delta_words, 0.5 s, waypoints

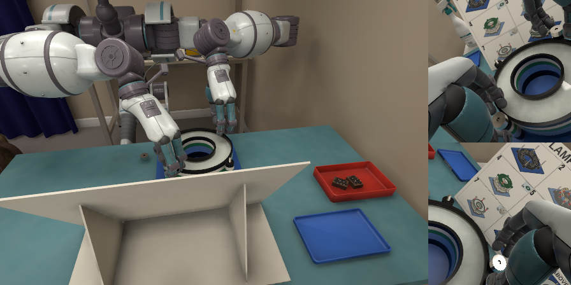R -121 385 451, 0 100 -1, 59 -1 -81, 37, tips 21 29 153, 34 87 155, 9 87 154. L 11 387 628, 0 100 0, -36 0 93, 37, tips 22 -30 153, 34 -87 155, 9 -87 154. Base. Camera 482, -1 59 81, 100 2 0

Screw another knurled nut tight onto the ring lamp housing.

R left 1 ccw 8 close 11t500507500i500492500m500493500 L up 1 ccw 7 close 12t500492500i500508500m500507500 B500500500
